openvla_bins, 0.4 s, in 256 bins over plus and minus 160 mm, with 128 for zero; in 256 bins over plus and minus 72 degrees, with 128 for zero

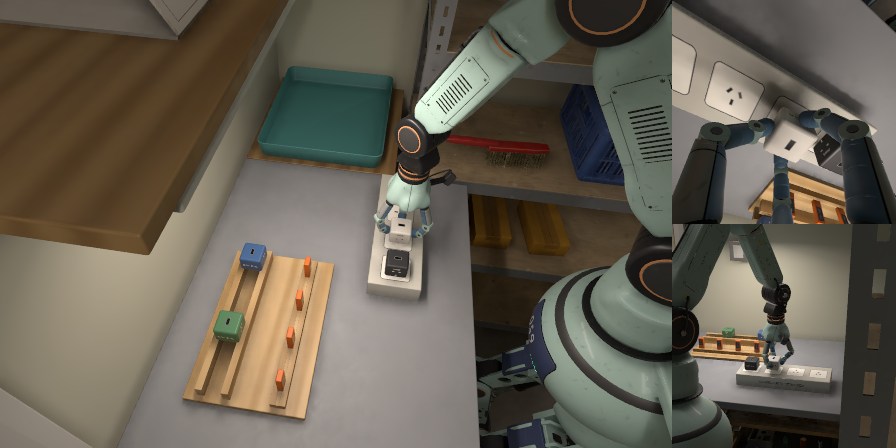R 141 5 944, -4 66 75, -16 74 -66, 37, tips 0 -20 142, 27 12 145, -28 11 145. Base. Camera 1597, 2 -65 -76

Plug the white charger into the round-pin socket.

128 134 136 128 128 128 40 128 128 128 128 128 128 128 128 128 128 128 128
